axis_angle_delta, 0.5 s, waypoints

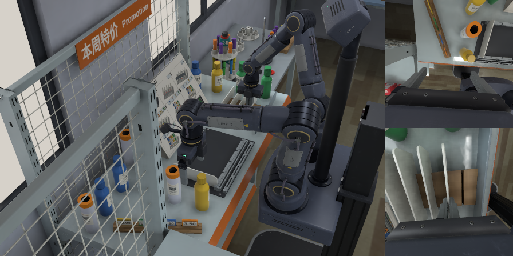R 380 -354 53, 0 0 -100, -100 -1 0, 4. L 335 346 291, 0 0 -100, 0 -100 0, 110. Base. Camera -113 1234 1278, 35 -69 -64, -90 -43 -2

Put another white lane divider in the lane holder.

right position: -0.5 1.8 7.6; rotation: 0.00 0.00 1.00 6.3; gripper: 0.0
left position: 0.0 0.0 0.0
base: 0.0 0.0 0.0
